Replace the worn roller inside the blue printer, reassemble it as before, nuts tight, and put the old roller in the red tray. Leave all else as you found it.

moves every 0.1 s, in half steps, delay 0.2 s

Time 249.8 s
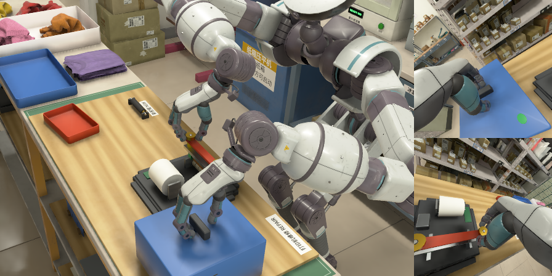C535 R497705551500600500400500507025t522535653i530579655m506580655e477631651 L504703459499600500586501551044t521474653i529410654m506410654e635688479

Rm500494500
Rt500508499i500492498m500497499
Rt502524493i499482494m500493496
Rt504539485i499472489m501488493
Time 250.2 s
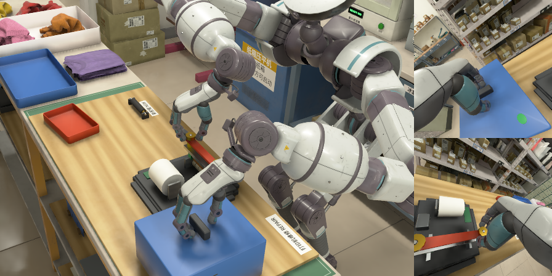C535 R496705551500600500400500507024t522533653i530579655m506574655e477631651 L504703459499600500586501551044t521474653i529410654m506410654e635688479

Rt505543482i499470487m501486493
Rt504535487i500474490m501489495
Rt504530489i501476491m500491496
R502498501500496500500t504535486i503473489m501490495
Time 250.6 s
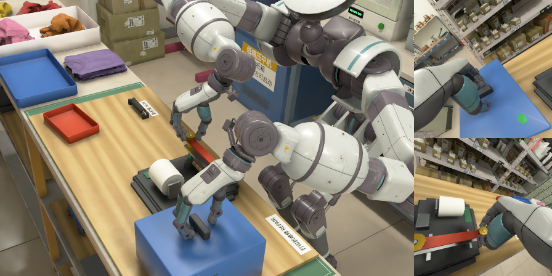C535 R497705551500600500400500507018t521537653i528578655m506573654e477631651 L504703459499600500586501551044t521474653i529410654m506410654e635688479

R502500501500478500500t505539483i500470487m501488494
R502500501500458500500t504533487i500475490m501490495
R500500500498448499500t504530489i496477491m500490496e482506552
R499500502498446499500t504533487i494479491m501488494
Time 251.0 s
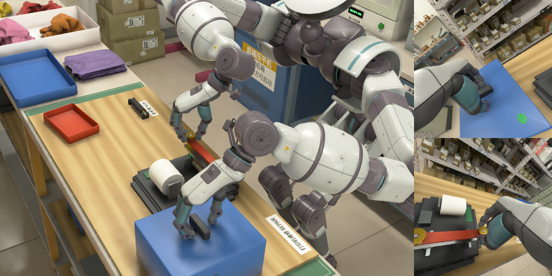C535 R497705551500600501400500496015t522538652i535574654m506574654e476631653 L504703459499600500586501551044t521474653i529410654m506410654e635688479

R499500502498448499500t504538484i496474489m501486494
R500500500498448499500t503541481i497469486m502486493
R500500497498446499500e481520556
R500500497498446499500
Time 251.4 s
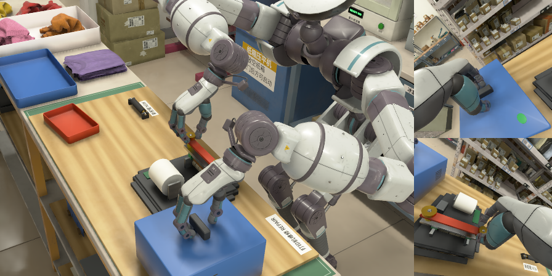C535 R497705551499600500409499459014t525539652i535575654m504572654e472633663 L504703459499600500586501551044t521474653i529410654m506410654e635688479

R501500496498446499500t500540481
R501500496500452497500
R502500494500470497500i493468485m502491495
R501500496500488497500t498537484i494471487m502492496
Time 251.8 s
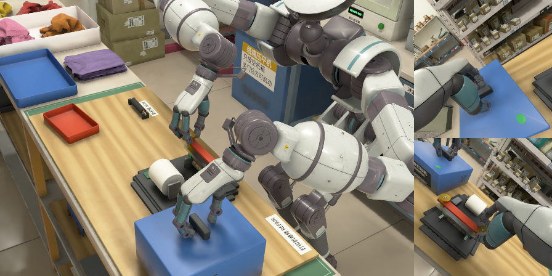C535 R497705551499600500431499428013t526539652i535576655m505570653e468638674 L504702459499600500586501551044t521474653i529410654m506410654e635688479

Rt499541481i495468485m502490495
hold
Rt498530489i496477491m501492497
R500498497501506498500t500509498i500493498m500496499e504490495
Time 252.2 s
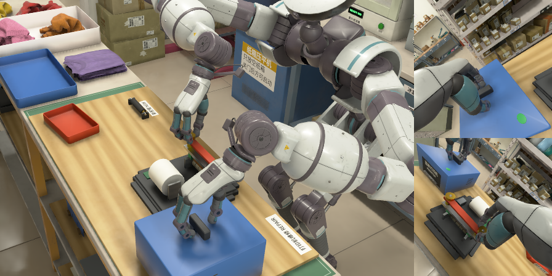C535 R497705551499600500437499422015t526539652i533576655m506572653e466641678 L504703459499600500586501551044t521474653i529410654m506410654e635688479

R500496497500514500500t502500500i501501500m500498499e506484489
R501494498500522500500t502500500i501501500m500499499
R501494498500532500500t502500499i501502500
R501496498500546500500t501500499i501501500m500500499e516472457
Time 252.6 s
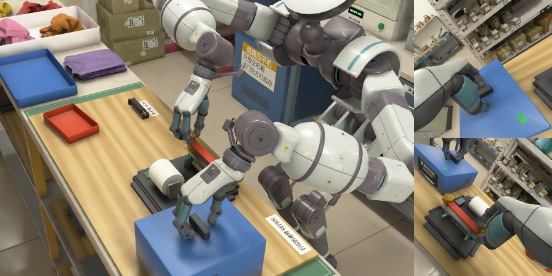C535 R497704551499600500433499426019t525536653i533577655m505573654e467639677 L504703459499600500586501551044t521474653i529410654m506410654e635688479

R501496498500560500500t501498499i501503500m500501499
R501498498502580501500t499495500i499507500m500508499e532466415
R501500498502592501500t496492501i498507500m501513500e539466403
R500500497503580502500t496495501i497505500m501512501
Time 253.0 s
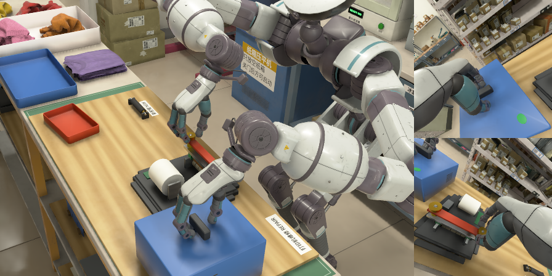C535 R497704551500600499410500456023t526534652i534580655m505575654e470635669 L504703459499600500586501551044t521474653i529410654m506410654e635688479

R498498499503558502500t497499501i497502500m501505501
R499500502502532501500t498501500m500500501
R499500502502512501500
R500500503t499501500
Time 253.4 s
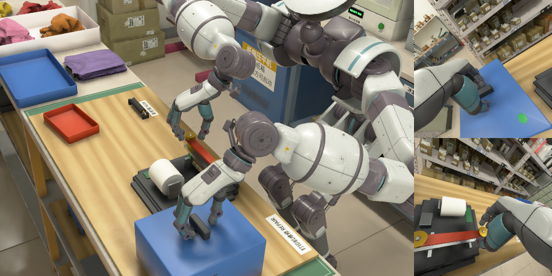C535 R497704550500600500400500502038t523529653i531586655m506587654e476631653 L504703458499600500586500552044t521474653i529410654m506410654e635688479

hold
R500502500t500502500i500497500m500498500
R500506500t500505500i500494500m500495500
R500508500t500505500i500494500m500495500
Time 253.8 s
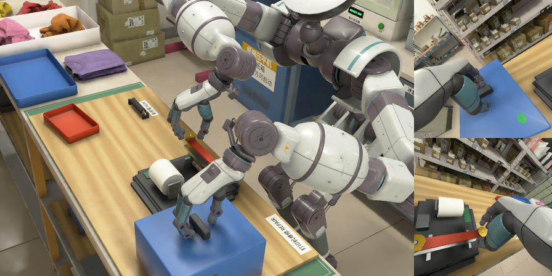C535 R497704551500600500400500508036t521530653i530586655m506586655e477630651 L504703459499600500586501551044t521474653i529410654m506410654e635688479

R500506500t500505500i500494500m500494500
Rt500504500i500493500m500494500
Rt499500500i499499500m500494500
Rt500499500m500494500
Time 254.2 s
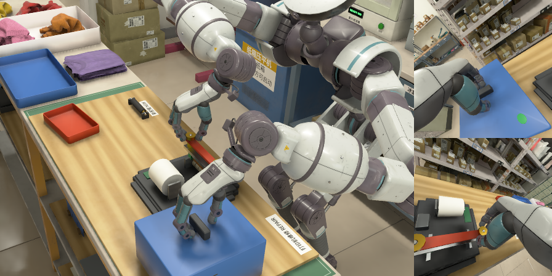C535 R497705551500600500400500508024t522535653i530580655m506580655e476631651 L504703459499600500586501551044t521474653i529410654m506410654e635688479

Rm500494500
Rt501512497i500489497m500497498
Rt502528491i500479493m500493496
Rt504542483i499470488m501488493
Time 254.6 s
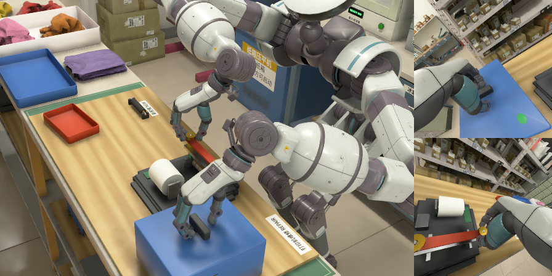C535 R497705551500600500400500508023t522534654i530580655m506575655e476631651 L504703459499600500586501551044t521474653i529410654m506410654e635688479

Rt505543481i499469487m501487494
Rt505539484i500471489m501489495
R500498503500496500500t505544480i503466486m501487494
R502498501500476500500t503541482i502468487m501489495e494494523
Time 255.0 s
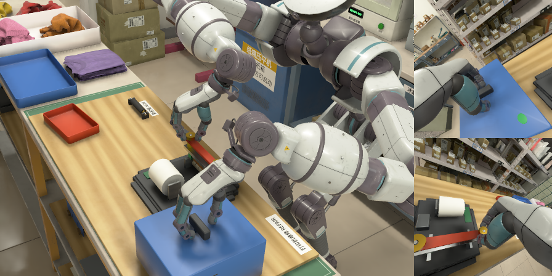C535 R497705550500600500400500508018t523538653i525578655m505573654e476631651 L504703459499600500586500551044t521474653i529410654m506410654e635688479

R500500500500458500500t504538484i497473489
R500500503500448500500t505542481i499470486m502488494
R500500503498446499500t506544480i498469486m502487494
R499500502500446497500m502486493e478516559
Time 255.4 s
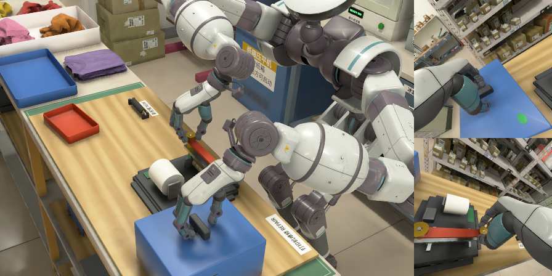C535 R497705551499600500401499487016t520538653i533575655m505573654e475631655 L504703459499600500586501551044t521474653i529410654m506410654e635688479

R499500502500446497500i501466485
R500500500498446499500
R501500498498446499500t501543480m502489494e480526553
R501500496498446499500
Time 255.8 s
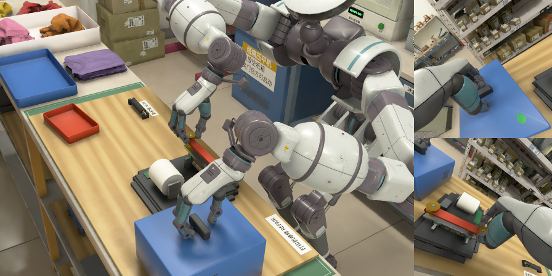C535 R497705551499600501411500454016t525539653i530578655m505572654e471634666 L504703459499600500586501551044t521474653i529410654m506410654e635688479

R502500494497452498500
R502500494497470498500
R501500496500488497500
hold
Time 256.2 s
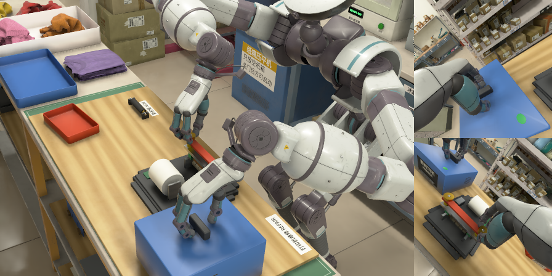C535 R497705551499600500436499423014t522539653i534577655m505572653e467640677 L504703459499600500586501551044t521474653i529410654m506410654e635688479

hold
R501498496500506500500t502531488i496477491m501492497
R501496496501512498500t500509497i498493498m500498499e507484488
R501494496501520498500t500499500i500501500m500500499
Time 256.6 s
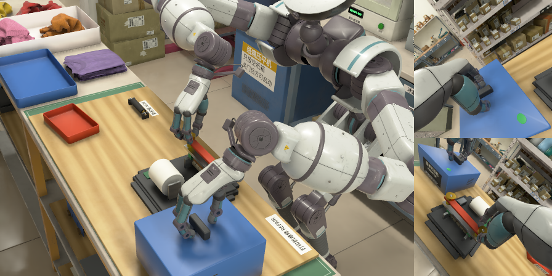C535 R497705551499600499437499422015t522539653i534577655m505572653e466641678 L504703459499600500586501551044t521474653i529410654m506410654e635688479

R501492496500530500500m500500499
R501492498500546500500t501500500i500501500m501500500
R501496498502560501500t501501500i500501500m501500500e523466439
R500498497502576501500t501498499i500503499m500502499
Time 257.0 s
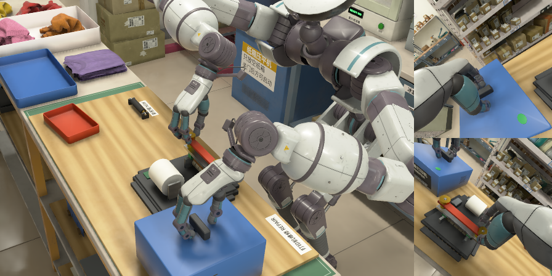C535 R497704551500600499427500431020t521536653i534578655m505574653e468638675 L504703459499600500586500551044t521474653i529410654m506410654e635688479

R501498498502590501500t501495499i499507499m500507499e536466406
R500498497502598501500t500492500i498509499m500512500e543470398
R500498497503600502500t500495501i497505500
R500500500503600502500m500505501e538494407
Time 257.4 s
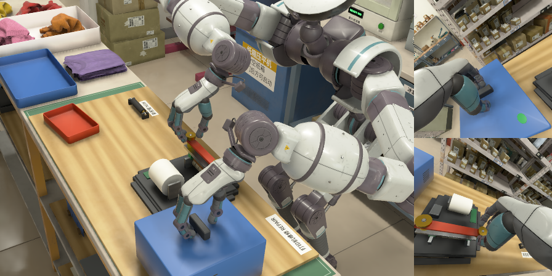C535 R497704551501600499401501486028t522533652i533583655m505579653e473632660 L504703459499600500586501551044t521474653i529410654m506410654e635688479

R500500500503600502500t500501500i498499500m500500501e540490417
R500498500503598502500e549474426
R500498500503596502500e558456436
R500498500503580502500e547464453
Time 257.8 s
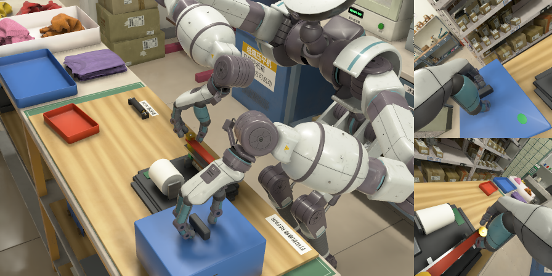C535 R497704551501600499417501556037t522530653i530586655m506586654e481630642 L504703459499600500586500551044t521474653i529410654m506410654e635688479

R500498500503558502500e535476469
R497498500502530501500
R497498500500510500500
hold
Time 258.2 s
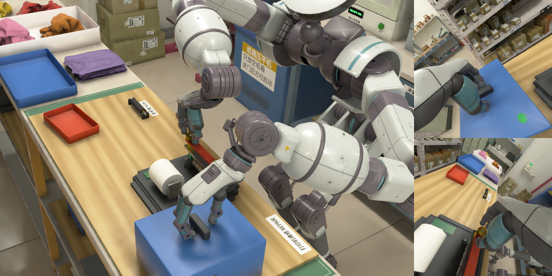C535 R497704551500600500455500589036t522530653i530586654m506586655e490623632 L504703459499600500586501551044t521474653i529410654m506410654e635688479

hold
R500502497t500501500i500499500m500498500
Rt500504500i500495500m500495500
Rm500495500
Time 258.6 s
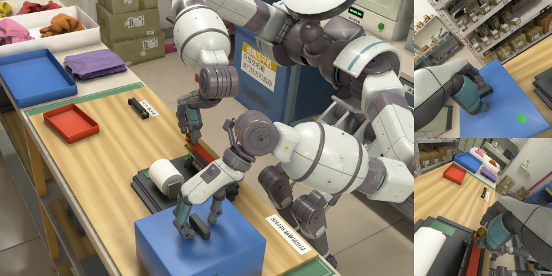C535 R497704551500600500457500590036t522530653i530586654m506586655e490622632 L504703459499600500586501551044t521474653i529410654m506410654e635688479

R498500499t500504500i500495500m500495500
Rt499503500i500495500m500495500
Rt499503500i500495500m500495500
Rt500503500i500501500m500495500
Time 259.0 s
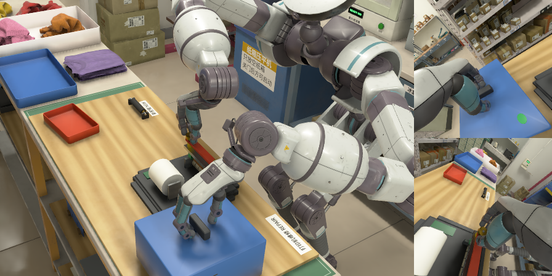C535 R496704550500600500456500590027t522534653i530582655m506580655e491623631 L504703459499600500586501551044t521474653i529410654m506410654e635688479

Rt500499500i500499500m500499500
Rt502516495i500488496m501495497
Rt503529490i499478493m501490495
Rt503527491i499481493
R500500500t503530489i499479492m500489495
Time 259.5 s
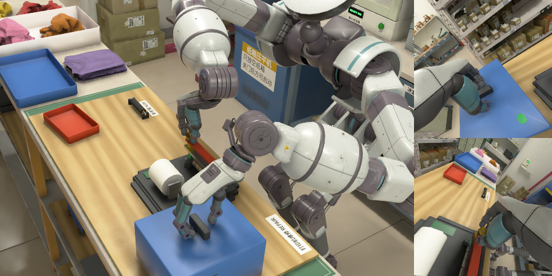C535 R496704550500600500456500590021t522537653i530579655m506577655e491623632 L504703459499600500586501551044t521474653i529410654m506410654e635688479

R500500500500498500500t503531488i500479492
R500500500500478500500i500478492
R502500501500458500500t503532488e499484517
R502500501500450500500t503532487i498478491m502488495
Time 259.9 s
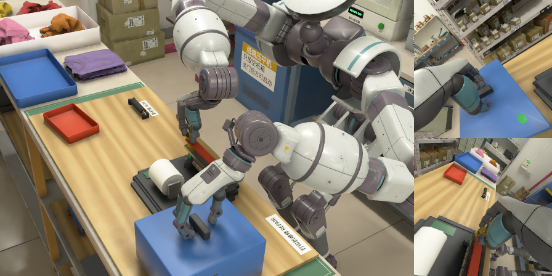C535 R496704550500600500456500590017t522539652i530577654m505576654e491623631 L504703459499600500586501551044t521474653i529410654m506410654e635688479

R500500503500448500500t504536484i498476490m502487494
R500500503500446500500t505541481i498473488m502485493
R499500502500446500500
R499500502500448500500e487490538
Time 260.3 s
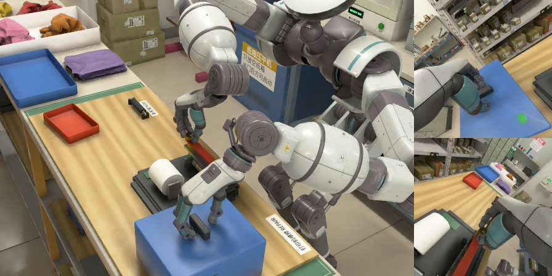C535 R497704550500600500432500573017t522539652i531576654m505576654e489620636 L504703459499600500586501551044t521474653i529410654m506410654e635688479

R499500502500452500500
R499500502500470500500
R496500502498488499500
hold
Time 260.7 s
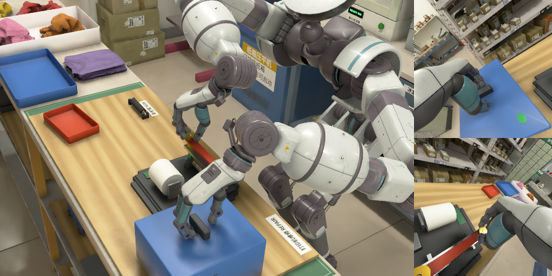C535 R497704550499600501407499538016t522539652i532576654m506576654e487619643 L504703459499600500586501551044t521474653i529410654m506410654e635688479

hold
R497500500500492500500
R497500500500480500500e479520517
R497502500500462500500e464534533
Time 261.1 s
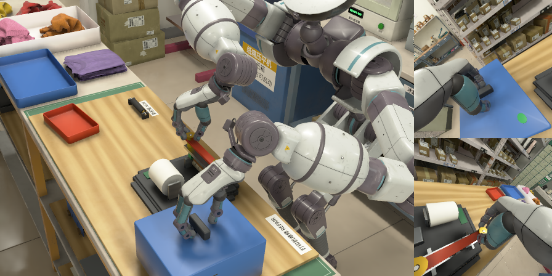C535 R497704550500600500406500533016t522539652i532576654m506576654e486619644 L504703459499600500586501551044t521474653i529410654m506410654e635688479

R496502502500444500500
R499502502500428500500e451544568
R497502500500416497500
R496502502500410497500
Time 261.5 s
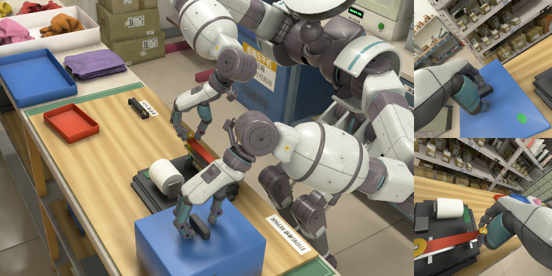C535 R497704550499600500400499506016t522539652i532575654m506576654e480623651 L504703459499600500586501551044t521474653i529410654m506410654e635688479

R497502500498408499500
R496502499498408499500e462552593
R496502499498410496500
R496502499498412496500e474552574
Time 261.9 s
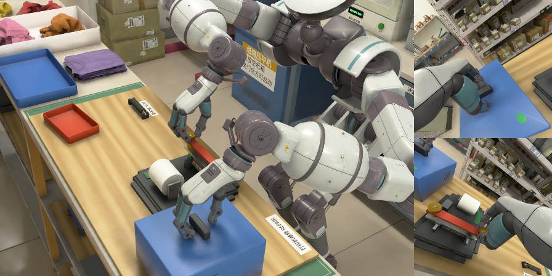C535 R497704550499600501416500445016t522539652i532575654m506576654e470634668 L504702459499600500586501551044t521474653i529410654m506410654e635688479

R497502498498416496500
R495502496497430498500
R495502496497446498500
R497502495498466499500e494520511
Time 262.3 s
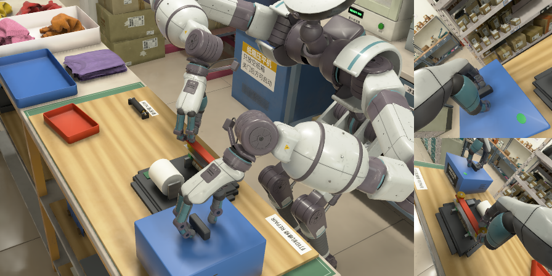C535 R497704551499600501466500406016t522539652i532575654m506575654e465644683 L504702459499600500586501551044t521474653i529410654m506410654e635688479

hold
hold
hold
R498502499500500500500
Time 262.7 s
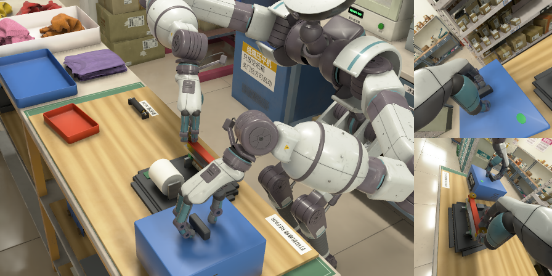C535 R497704551499600500493500400016t523539652i532575654m506575654e463649686 L504703459499600500586501551044t521474653i529410654m506410654e635688479

hold
hold
hold
R500500500
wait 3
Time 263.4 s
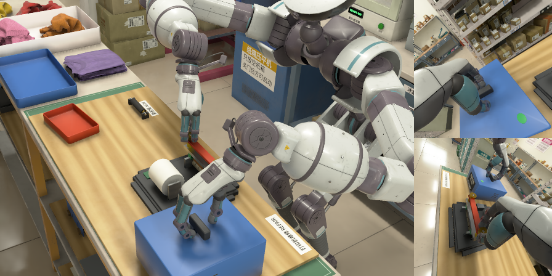C535 R497704551499600500493500400016t523539652i532575654m506575654e463649687 L504703459499600500586501551044t521474653i529410654m506410654e635688479

hold
R498502496t501524492i498485495m500492497
R497502495501502498500t500502500i500499500m500499500
R497502495501504498500t500499500i500501500m500501500
hold
R498502496500502500500t500501499i500501500m500502500
Rt500501499i500501500
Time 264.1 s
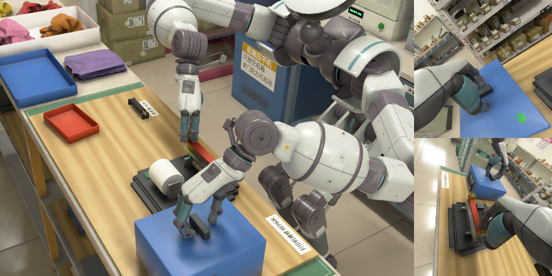C535 R497704551500600500491500400020t523536653i532576654m506575654e463649686 L504702459499600500586501551044t521474653i529410654m506410654e635688479

R500502500500502500500t500499499i500505500m500505500
R498502499t499495500i499510500m500509500
R498500493500502500500t498492500i499511500m500510500
R494500488t498493501i499507501
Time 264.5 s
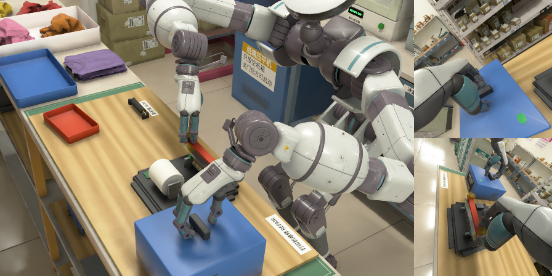C535 R497704551500600500490500400024t523534652i532578654m506578654e463649686 L504703459499600500586501551044t521474653i529410654m506410654e635688479

R478500483t499497501i499502501
R463500479
R469500465t499503500e500504474
R487502452t500505500e503496461
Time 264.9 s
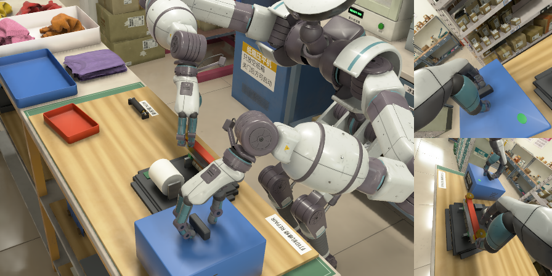C535 R494704548500600500489500401043t522525653i531589655m506588654e463649684 L504703459499600500586501551044t521474653i529410654m506410654e635688479

R515500453t501505499
R537500466t502504499
R550500491
R550500514t504499501
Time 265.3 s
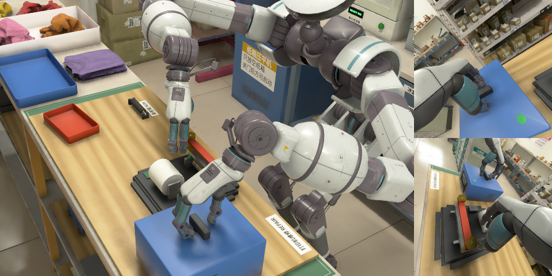C535 R491704540500600501489501401040t519528653i530588655m506588654e464649677 L504703459500600500586500551044t521474653i529410654m506410654e635688479

R534500537t503496501e500490526
R514502550t502495501e498492544
R485500547t500494501
R464500535t498494501
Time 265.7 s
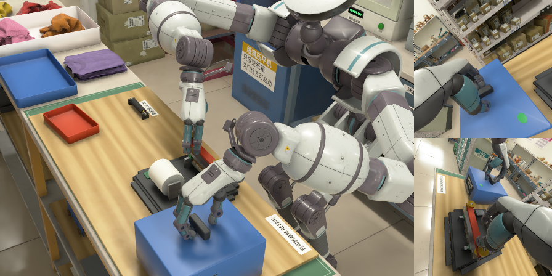C535 R500704541500600500489500401035t523533653i530588655m506588654e464647676 L504703459499600500586501551044t521474653i529410654m506410654e635688479

R452500513
R452502487t496499500
R467500464500500500500t496501500e500502477
R490500451t497503500e504496457
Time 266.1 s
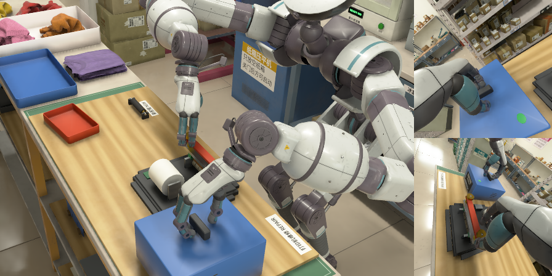C535 R496704549500600500489500401042t524525654i530588655m506588654e463649684 L504702459499600500586501551044t521474653i529410654m506410654e635688479

R516500454t499504499e506490454
R536500467t501504499
R549500490t504503500
R550500514t506499501
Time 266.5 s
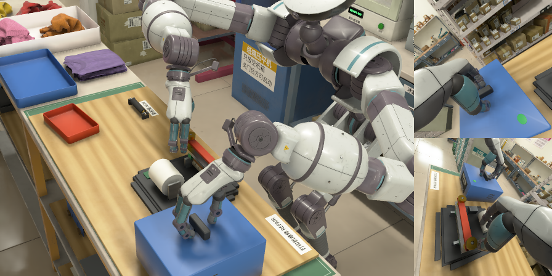C535 R491704540500600500489500401042t517526653i530588655m506588654e464649677 L504703459499600500586501551044t521474653i529410654m506410654e635688479

R536502539t506496501
R514500552t504493501
R486500550t501493501e496502550
R464500535t499494501e497502546
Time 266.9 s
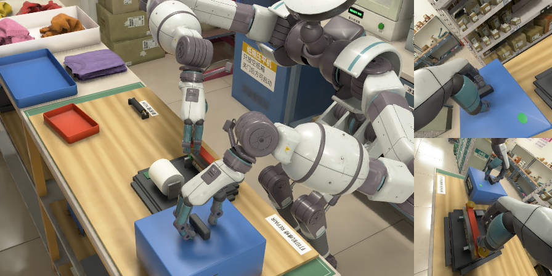C535 R500704541500600500489500401034t523533653i530588655m506588654e464647676 L504703458499600500586501552044t521474653i529410654m506410654e635688479

R453500511t497496500
R453502488
R469502465t497501500
R489500453t498503500
